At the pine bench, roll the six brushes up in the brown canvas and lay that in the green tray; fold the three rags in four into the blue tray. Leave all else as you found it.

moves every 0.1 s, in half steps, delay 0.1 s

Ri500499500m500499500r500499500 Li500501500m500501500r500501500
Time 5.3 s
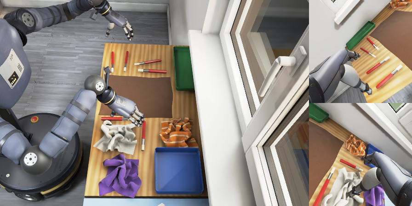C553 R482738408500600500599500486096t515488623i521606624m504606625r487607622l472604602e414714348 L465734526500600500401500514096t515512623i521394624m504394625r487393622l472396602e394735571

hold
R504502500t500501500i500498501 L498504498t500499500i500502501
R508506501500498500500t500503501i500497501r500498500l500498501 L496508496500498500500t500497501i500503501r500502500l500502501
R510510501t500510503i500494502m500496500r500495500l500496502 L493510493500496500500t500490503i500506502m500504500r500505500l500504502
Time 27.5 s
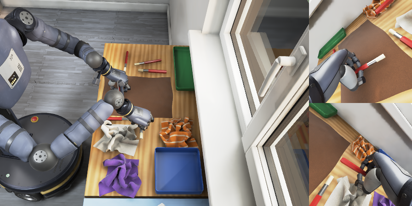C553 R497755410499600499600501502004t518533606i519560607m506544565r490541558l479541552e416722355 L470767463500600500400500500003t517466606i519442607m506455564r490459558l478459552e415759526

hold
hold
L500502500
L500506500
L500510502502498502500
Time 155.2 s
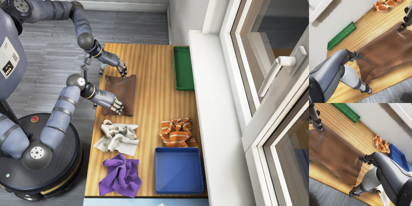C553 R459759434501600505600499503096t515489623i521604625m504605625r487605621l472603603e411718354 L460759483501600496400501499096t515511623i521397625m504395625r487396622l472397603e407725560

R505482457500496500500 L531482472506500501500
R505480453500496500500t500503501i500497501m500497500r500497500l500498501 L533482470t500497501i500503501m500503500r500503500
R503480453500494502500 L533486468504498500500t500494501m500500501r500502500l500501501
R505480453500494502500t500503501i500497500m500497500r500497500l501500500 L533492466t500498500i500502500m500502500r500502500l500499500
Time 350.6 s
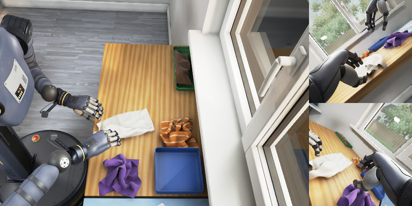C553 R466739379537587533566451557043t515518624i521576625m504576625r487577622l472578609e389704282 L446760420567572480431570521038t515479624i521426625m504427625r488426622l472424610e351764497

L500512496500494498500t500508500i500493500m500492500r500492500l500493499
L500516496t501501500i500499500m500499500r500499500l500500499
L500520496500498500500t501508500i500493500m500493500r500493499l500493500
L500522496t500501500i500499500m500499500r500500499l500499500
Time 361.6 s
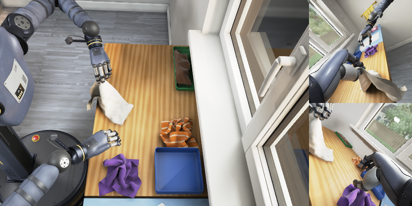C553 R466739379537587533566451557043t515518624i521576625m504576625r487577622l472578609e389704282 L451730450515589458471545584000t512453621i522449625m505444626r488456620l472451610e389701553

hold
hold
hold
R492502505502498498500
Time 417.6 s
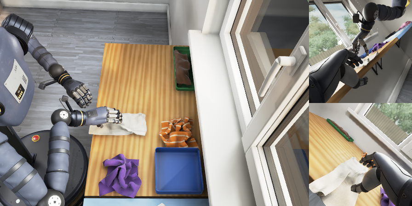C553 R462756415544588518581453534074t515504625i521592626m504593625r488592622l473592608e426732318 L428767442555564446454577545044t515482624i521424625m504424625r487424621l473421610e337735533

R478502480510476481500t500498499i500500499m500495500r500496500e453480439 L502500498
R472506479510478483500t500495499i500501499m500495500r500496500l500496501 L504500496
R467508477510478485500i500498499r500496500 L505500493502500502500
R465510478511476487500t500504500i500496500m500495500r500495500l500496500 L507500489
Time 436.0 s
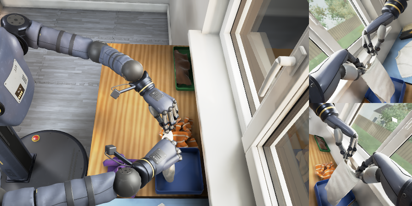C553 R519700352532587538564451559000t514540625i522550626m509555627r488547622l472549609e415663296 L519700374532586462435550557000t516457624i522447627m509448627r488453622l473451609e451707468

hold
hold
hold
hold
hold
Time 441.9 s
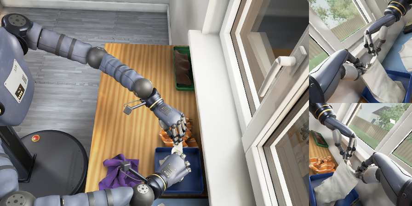C553 R530722352535583543561445557000t514540625i522550626m509555627r488547622l472549609e424679299 L530721374537584459437555555000t516457624i522447627m509448627r488453622l473451609e448715468

R526530501 L525532503498500496500e502494498
R522532500502500498500 L520530502498500498500e504488498
R518532500 L518532502e504486498
R514532500 L516534500e504484496
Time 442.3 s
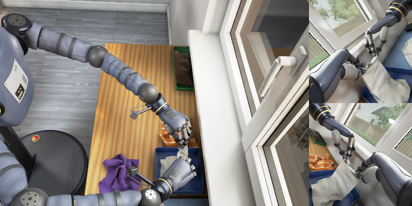C553 R536729352536582544561443556000t514540625i522550626m509555627r488547622l472549609e429686303 L535728375538582458438557554000t516457624i522447627m509448627r488453622l473451609e449713467

R512534501 L514532500e503486494
R514532500500500498500 L512532501e503486492
R512532501 L512532501e499486492
R508524499 L510522501e501490490
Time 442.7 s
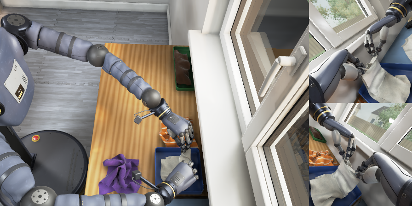C553 R539736352537582544560443556000t514540625i522550626m509554627r488547622l472549609e433691306 L539736375538582458438557554000t516457624i522447627m509448627r488453622l473451609e450710466

R506516499 L506516501e501494492
Le500496498
hold
hold
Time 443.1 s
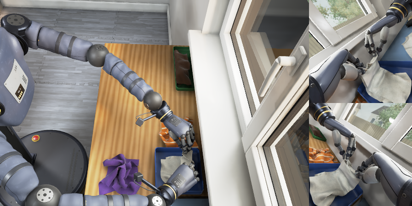C553 R540739352537582544560443556000t514540625i522550626m509554627r488547622l472549609e434694308 L540739375538582458438557554000t516457624i522447627m509448627r488453622l473451609e450708464

R500500500
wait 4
R496504500 L498504500
R494510501498502502500 L494510501500500502500e500498504
R492518501498502504500 L490520499500498504500e501496506
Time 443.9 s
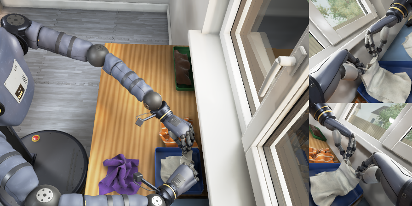C553 R539740352537582544560443556000t514540625i522550626m509554627r488547622l472549609e434694308 L539740375538582458438556554000t516457624i522447627m509448627r488453622l473451609e450708464

R490522501497500506500 L488524499501498506500
R488528499497500506500 L488526499503500506500
R488526501497502506500 L488528501503500506500
R486528502497502508500 L486528500503498508500
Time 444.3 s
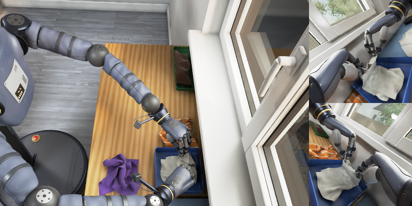C553 R537745352533584542563447556000t514540625i522550626m509555627r488547622l472549609e434694308 L537745375535584459435553554000t516457624i522447627m509448627r488453622l473451609e450708465

R486526502497502508500 L484526500503498510500
R484524500495502509500 L482524500503498510500
R482522500493502511500 L482522500505498511500
R480520502493502513500 L482522500506498513500
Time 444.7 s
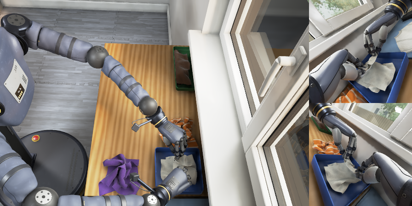C553 R534751352528588539568453557000t514540625i522550626m510555627r488547622l472549609e433694307 L533751374530588462431547555000t516457624i522447627m509448627r488453622l473451609e449711465

R482520500495502513500 L482520500506498513500
R482520500495502513500 L482520498506498513500
R482518500493504513500 L482520498506498513500
R484516502493504513500 L484520500505498511500
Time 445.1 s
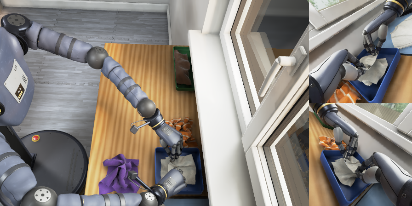C553 R529756352520592535573462557000t514540625i522550626m510555627r488547622l472549609e433691306 L529756374521592466426538555000t516457624i522447627m509448627r488453622l473451609e449712464

R486516500495502511500 L486516500505496510500
R488516501497502508500 L488514501505496508500
R490512501497504508500 L490512499503498508500
R494508501 L494510501503498506500
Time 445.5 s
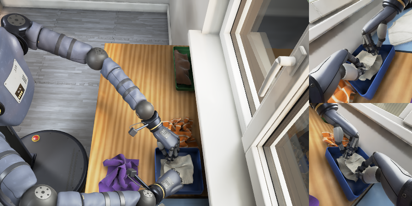C553 R526760352514594531577470557000t514540625i522550626m510555627r488547622l472549609e433689307 L526760374515594469422530554000t516457624i522447627m509448627r488453622l473451609e449712463

R496506500498502504500 L496506500502498504500
hold
R498500500498500500500
hold
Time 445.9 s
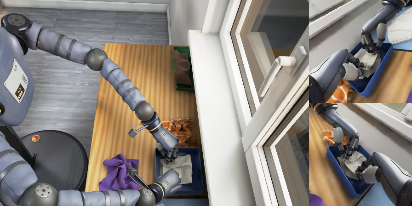C553 R525761352512595530578472556000t514541625i522550626m510555627r488547622l472549609e433688307 L525761374513595470421528554000t516457624i522447627m509448627r488453622l473451609e448712463

hold
hold
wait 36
R500502498 L498500502500500502500
R500502498498500502500t506539478m495486493 L496502502500500504500i496525488
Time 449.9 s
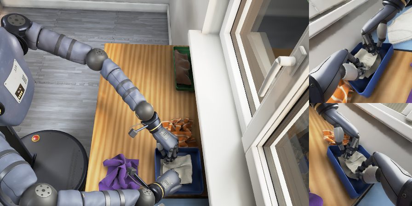C553 R525761352512595530578473556000t514541625i522550626m510555627r488547622l472549609e433687307 L525761374513595470421528554000t516457624i522447627m509448627r488453622l473451609e448712463

R500504498496500504500t505531485i497484493m495487494r500502500l500502500 L498502502502500504500t502473486i497518492m496511494r499498500l500498500
R500502498496500504500t503513495i499495497m497493496r500505500l500505500 L498504502502500504500t500490495i498508496m496504496r499495500l500495500
Rt503495500i499508500m500503498r500510500l500510500 L500502502t499506500i498496499m498495498r500494499l500490500
Rt502493500i497510500m501504498r500507499 L500500502t498509501i498494499m500493499r501492500
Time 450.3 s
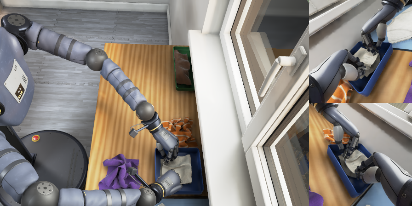C553 R525762352509595528579476557000t513541624i524551626m504555627r488550622l472552609e434687308 L524762374510595471420525554000t516457623i523446626m504448626r487450621l473448609e448712462

R500500500t502492500i498509499m500504498r500507500l500506500 Lt499509501i498495498m500493499r500492500l500494500
Rt501495500i498505500l500504500 Li499497499m499496500l500496500
Rt500499500i499500500m500501500l500502500 Lt500501500m499499500
Rt500498500i500501500m500503500r500504500l500504500 Lt500502500i500498501m500498501r500496500l500496500
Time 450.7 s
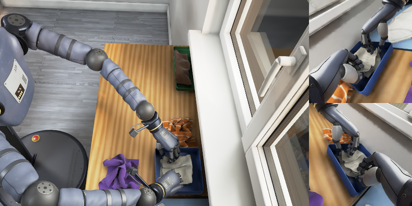C553 R525762352509596528579476557011t515534624i520561625m504559625r488559622l472561609e434686308 L525762375510595471420525554011t515466624i520441625m504440625r487441621l473439609e448712462

R500500502 Lm500498500
Rt500496500i501504500m500504500r500505500l500505500 L502498500t500505500i501496500m500495500r500495500l500495500
R502498500t500496500m500503500
R502498500i500503500 L502498500i500497500
Rr500501500
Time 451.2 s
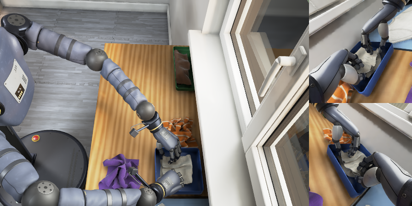C553 R525762352509596528579476557018t515531624i521563625m504563625r488564622l472566609e434687308 L525761375510595471420525554019t515470624i521437625m504436625r487436621l473434609e448712462

Rt500497500i500503500m500503500r500503500l500503500 Lt500503500i500497500m500498500r500497500l500497500
R500496498 L500496502
R502492496t500497500i500503500m500504500r500504500l500504500 L500494504t500503500i500497500m500497500r500496500l500496500
R499488494t500498500 L499490508
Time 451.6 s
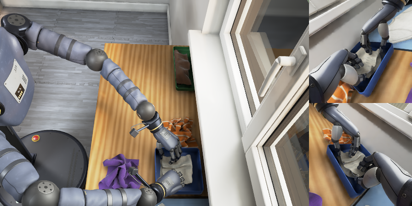C553 R525761352509596528579476557024t515528624i521566625m504566625r488567622l472568609e435686308 L525761375510595471420525554024t515473624i521434625m504434625r487433621l473431609e448712462

R497486490t500497500i500503500m500503500r500503500l500503500 L497484510t501503500i500497500m500497500r500497500l500497500
R497480490 L497480512
R497474490t500497500i500503500m500502500r500502500l500502500 L497474510t500503500i500497500m500497500r500498500l500498500
R497466492 L495466511t500502500e508480521
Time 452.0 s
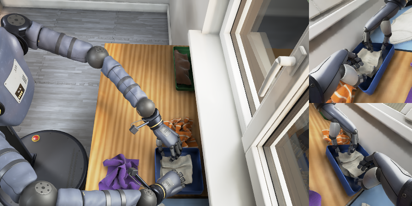C553 R525758350509596528579476557030t515525624i521569625m504569625r488570622l472572609e434684307 L525758377510595471420525554030t515475624i521431625m504431625r487430621l473428609e449711465

R495460494t500498500i500502500m500502500r500502500l500502500 L495458511t500502500i500498500m500498500r500498500l500498500e510474521
R493456495t500498500e485476488 L493456511
R491456495t500497500i500502500m500503500r500503500l501503500e482484484 L491458513t500502500i500498500m500498500r500498500l500498500
R481464496 L476466517502504498500
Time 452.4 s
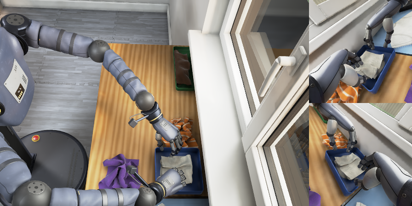C553 R524750348509596528579476557034t515522624i521572625m504571625r488572622l472574609e431679305 L524749379510595471420525554034t515477624i521429625m504428625r487428621l473426609e451706470

R470474497498498498500t500497500i500503500m500503500r500503500l500503500 L458474525502508496500t500502500r500498500l500498500
R458480499496498496500e462484468 L443482534501510494500i500499500r500499500
R452484501496498496500t500497500i500504500m500503500r500503500l500503500e456488465 L436486537499510492500t500502500i500499500m500499500r500499500
R450486500496498496500e456490467 L434488537499510492500
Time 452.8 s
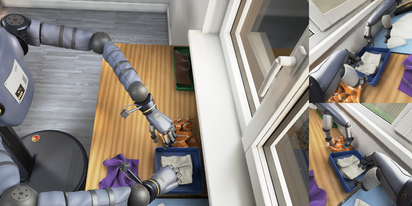C553 R518743348510596526578476558040t514519624i521574625m504574625r488575622l472577609e425675300 L516743384512595472423527558038t515479624i521427625m504427625r487426621l473424609e451705482

R450486500496498496500t501496500i500503500m500503500r500503500l500504500e456494469 L434488537501510492500i500499500m500498500r500499500l499499500
R450488500496498496500e455494471 L434488537501512492500t500501500i500499500
R450486500495498494500t500496500i500503500m500503500r500503500l500503500e455494473 L432488538499512492500t500502500i500498500r500498500l500498500
R450486500496498496500e455494475 L432488540499512492500
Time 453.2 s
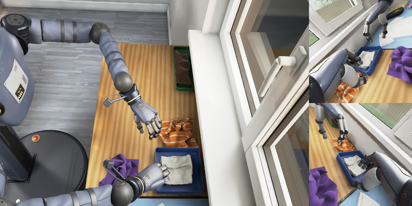C553 R507741347513596523576475560047t515516624i521578625m504578625r488578622l472581609e415673293 L501740392517594471430533564040t515481624i521426625m504425625r487425621l472423609e447706498

R450488500496498496500t500497500i500503500m500504500r500503500l500503500e453498475 L434488539499510492500m500499500
R450488500496498496500e451504475 L434488537499510492500l500499500
R450488500496498496500t500497500i500503500m500503500r500504500l500503500e451506477 L434488537499512492500t500501500i500499500m500498500r500499500l500499500
R450486500496498496500e449512477 L434488537499512492500
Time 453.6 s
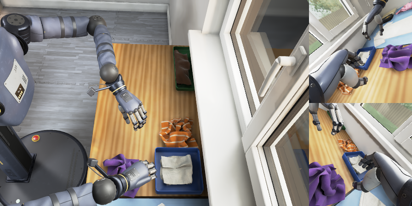C553 R496738347517597520575474561054t515513624i521581625m504581625r487581622l472584609e404673287 L486738401521592468438538569043t515482624i521424625m504424625r487424621l473422609e441707511

R452486501496498496500t500497500i500503500m500502500l500502500e451518479 L436488537499510492500t500501500i500499500r500499500l500499500
R462490500e458518483 L449490530499508494500
R474492501498500498500e475516491 L464492520500506496500
R488496499 L483498510
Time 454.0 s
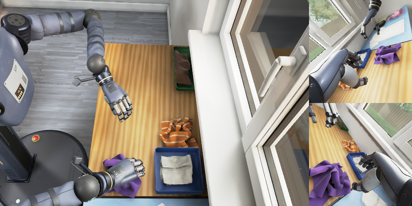C553 R486735347519597518573474563059t515510624i521584625m504584625r487584622l472587609e394676283 L473735409524591466446542573045t515483624i521423625m504423625r487423621l473421609e434707522

R496500500 L496500502
hold
hold
hold
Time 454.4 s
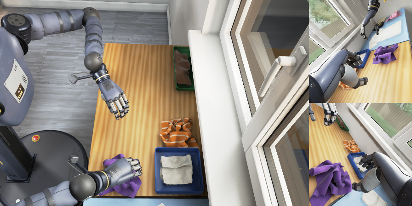C553 R484734347520597517573474563060t515509624i521584625m504584625r487584622l472587609e392678282 L471734410525591466447542573045t515483624i521423625m504423625r487423621l473420609e433707524

hold
R501498506502498498500
R501494512504494496500
R502488516505492493500
R504486520507492491500
